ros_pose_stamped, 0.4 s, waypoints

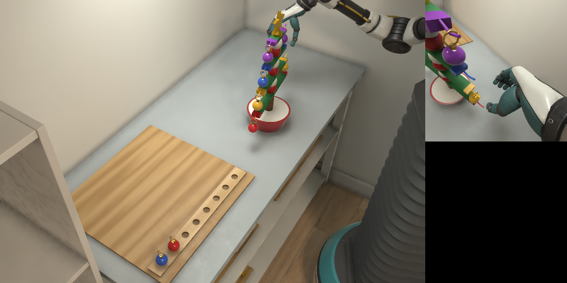R 534 -391 239, -3 25 -97, 100 -6 -4, 49, tips 15 15 124, 22 79 126, 4 78 126, -13 79 121, -28 81 110. Base. Camera 559 980 1074, 12 -70 -70, -99 -16 0
pose: {position: {x: 0.5337, y: -0.3908, z: 0.2394}, orientation: {x: -0.723, y: -0.678, z: -0.078, w: 0.102}}
gripper: {position: 0.0492}
thumb: {thumb_x: 0.0149, thumb_y: 0.0145, thumb_z: 0.1244}
index: {index_x: 0.0215, index_y: 0.0790, index_z: 0.1259}
middle: {middle_x: 0.0039, middle_y: 0.0784, middle_z: 0.1256}
ring: {ring_x: -0.0125, ring_y: 0.0791, ring_z: 0.1215}
little: {little_x: -0.0276, little_y: 0.0809, little_z: 0.1096}
base: {forward: 0.0000, left: 0.0000, turn_left: 0.000}

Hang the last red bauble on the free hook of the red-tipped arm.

pose: {position: {x: 0.5794, y: -0.3700, z: 0.3329}, orientation: {x: -0.791, y: -0.604, z: -0.014, w: 0.095}}
gripper: {position: 0.0496}
thumb: {thumb_x: 0.0151, thumb_y: 0.0142, thumb_z: 0.1244}
middle: {middle_x: 0.0040, middle_y: 0.0790, middle_z: 0.1258}
ring: {ring_x: -0.0125, ring_y: 0.0793, ring_z: 0.1215}
little: {little_x: -0.0275, little_y: 0.0811, little_z: 0.1095}
